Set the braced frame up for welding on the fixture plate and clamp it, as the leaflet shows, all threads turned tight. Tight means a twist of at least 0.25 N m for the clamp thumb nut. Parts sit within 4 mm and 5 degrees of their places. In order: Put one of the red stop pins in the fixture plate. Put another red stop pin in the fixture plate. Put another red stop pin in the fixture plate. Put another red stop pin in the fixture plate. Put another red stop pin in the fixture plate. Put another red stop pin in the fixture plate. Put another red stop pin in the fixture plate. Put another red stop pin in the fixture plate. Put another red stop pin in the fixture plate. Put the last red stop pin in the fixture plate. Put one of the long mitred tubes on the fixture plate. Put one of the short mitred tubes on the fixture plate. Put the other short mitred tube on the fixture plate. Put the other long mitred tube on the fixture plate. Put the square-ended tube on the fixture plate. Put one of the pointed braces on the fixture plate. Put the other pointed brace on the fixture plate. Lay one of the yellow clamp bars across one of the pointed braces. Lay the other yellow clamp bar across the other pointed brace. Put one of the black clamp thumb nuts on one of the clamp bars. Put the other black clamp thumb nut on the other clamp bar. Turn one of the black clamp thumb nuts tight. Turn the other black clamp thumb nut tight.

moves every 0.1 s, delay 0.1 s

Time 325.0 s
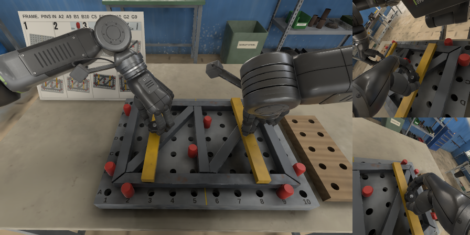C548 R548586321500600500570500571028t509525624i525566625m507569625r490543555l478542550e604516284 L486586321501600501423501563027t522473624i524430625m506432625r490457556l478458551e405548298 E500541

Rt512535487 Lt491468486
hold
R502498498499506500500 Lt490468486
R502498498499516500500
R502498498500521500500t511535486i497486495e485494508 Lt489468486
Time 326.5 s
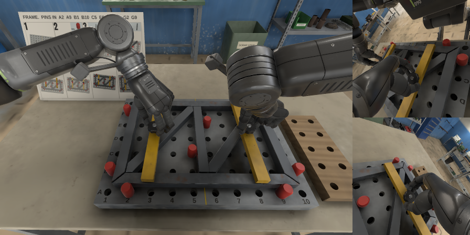C548 R548586321500600500584500554033t514522624i525568625m507571626r490543555l478542550e599514287 L486586321500600500424500565032t520477624i523429626m505430625r490457556l478458551e406547299 E500541

Rt500494499i499507500m500506500r500498502l501498502 Lt498506500i500495500m500494500r500501502l500501502
Rt501494500i499508501m499503500r500499504l500499503 Lt496507500i500497500m501495500r500503504
Rt501496501i499505501r500498507l501498506 Lt496504500m501497500r500502506l501502505
Rt501500501r500499506l500499503 Lr500501504l500501503
R500496498r500499503l501498504 L500496499
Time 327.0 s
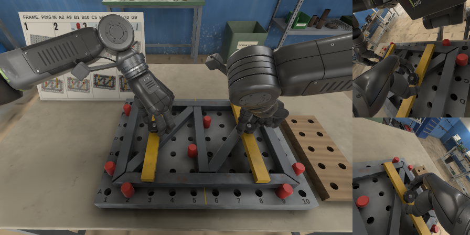C548 R548586321500600500584500554045t514516624i524576625m506576625r490541561l478540555e599514287 L486586321500600500424500565043t516483624i523425626m506425625r490460561l478460555e406547299 E500541

R500487498r500500502l501499503 L500487499t499499500r500500502l501501503
R500476499t500501500r500500502 L499476499r500500502
R501466499r500500502l500500502e501482486 L498467499501499500500r500500502l501501503
R503459499500497500500r500500502e502475478 L495460498500498500500r500500502
R508451499500493500500l500500501e510478472 L488454498500494500500r500500502
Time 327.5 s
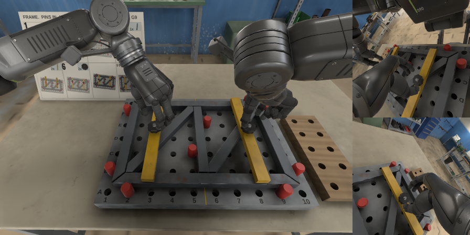C548 R549576321500600499584500554043t515518625i524575626m506575625r490541565l479539559e600511284 L485576321500600500424500565042t515482624i523425626m506425625r490460564l479461558e406544299 E500541

R513451499500488500500t500496500i500504500m500504500e519488471 L478453499500490500500t500505500i500496500m500495500l500500501
R519459499500484500500t500491500i500509500m500509500 L468457500500485500500t500509500i500491500m500491500
R522472499500481500500t500492500 L462467499500482500500
R524483499500480500500 L458477499500481500500e466493473
R523490500501480500500 L458486499500481500500e467496471
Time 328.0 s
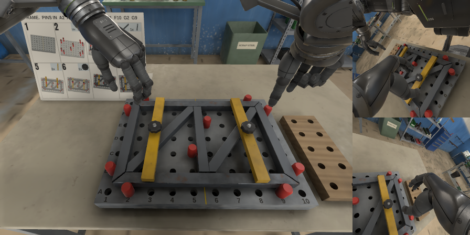C548 R557557322499600499568501574058t515510625i524584626m506584625r490541566l479539559e610507270 L471556321500600500411500546058t515490624i524416626m506416625r490460566l479461560e397535292 E500541

R524494499501480500500 L457492499500480500500e468500470
R523496499501480500500 L458495499500481500500e471503470
R524499499500480499500 L457497499500480500500
R523500499500480499500 L458499499500481501500
R523500499500480500500 L458499500500481501500
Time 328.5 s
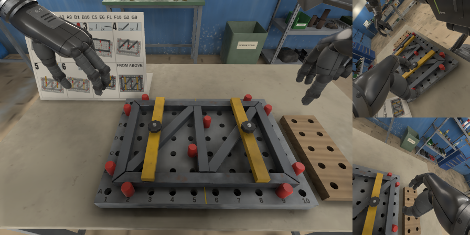C548 R569555322500600500538500593060t515510625i524584626m506584625r490541566l479539559e625519258 L450553321500600500401500512060t515490624i524416626m506416625r490460566l479461560e381535276 E500541

R523500499500481500500 L458499499500481500500
R524501499500481500500 L458498499500480500500
R521504499501482500500 L457499499500480500500e484506470
R517508499501485500500 L458502499500481500500e486505471
R511508499500490500500 L462506500500483500500
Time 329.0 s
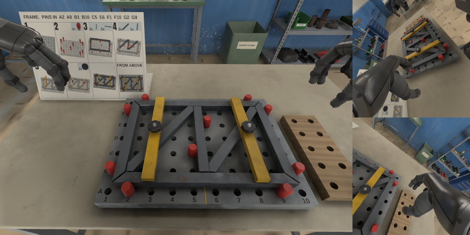C548 R581556322500600500505500600060t515510625i524584626m506584625r490541566l479539559e634533248 L428553321500600500402500478060t515490624i524416626m506416625r490460566l479461560e372540261 E500541

R505505499 L472512500500487501500
L482514500500492501500
L492509500
L498502500500499500500
hold
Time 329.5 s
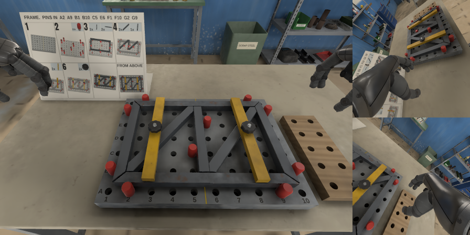C548 R583558322500600500499500600060t515510625i524584626m506584625r490541566l479539559e636537245 L418558321500600500407500462060t515490624i524416626m506416625r490460566l479461560e368543251 E500541

hold
hold
R500499500
hold
R501499501 L501499500
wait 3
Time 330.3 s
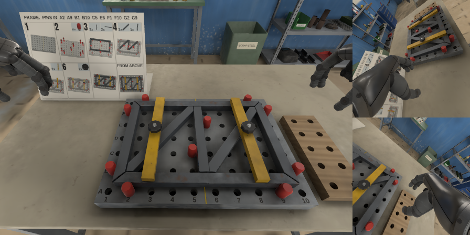C548 R583558322500600500499500600060t515510625i524584626m506584625r490541566l479539559e636537245 L418558321500600500408500462060t515490624i524416626m506416625r490460566l479461560e368543252 E500541

hold
hold
hold
hold
hold
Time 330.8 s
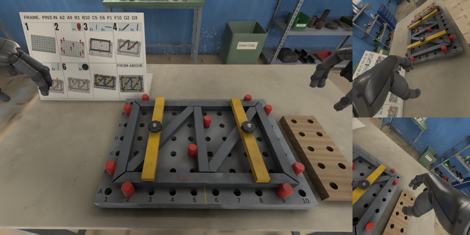C548 R583558322500600500499500600060t515510625i524584626m506584625r490541566l479539559e636537246 L418558321500600500408500462060t515490624i524416626m506416625r490460566l479461560e368543252 E500541

hold
hold
hold
hold
hold
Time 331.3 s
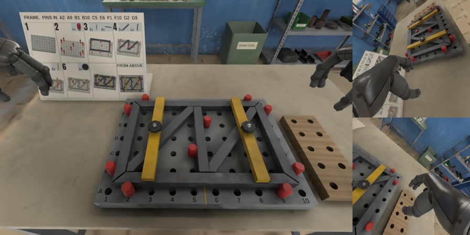C548 R583558322500600500499500600060t515510625i524584626m506584625r490541566l479539559e636537246 L418558321500600500408500462060t515490624i524416626m506416625r490460566l479461560e368543252 E500541

done
